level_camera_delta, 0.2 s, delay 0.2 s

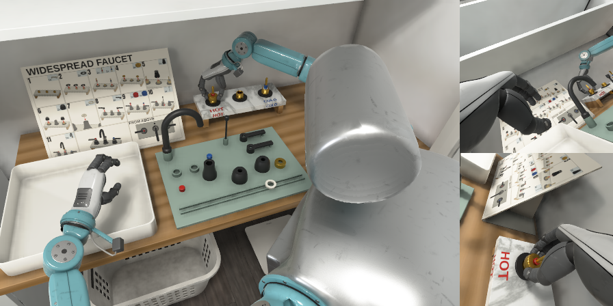R -48 617 945, 1 100 0, -97 1 25, 27, tips 15 27 124, 22 68 125, 4 69 125. L -265 561 508, 15 52 84, 8 84 -53, 40, tips 15 -19 124, 21 -75 125, 4 -74 125. Base. Camera 709, 1 69 73, 100 -2 0

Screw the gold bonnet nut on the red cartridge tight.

R497500501500595500485t502521494i499488497m500492498 L500500500500500500501t500501500i500500500m500500500 B500500500
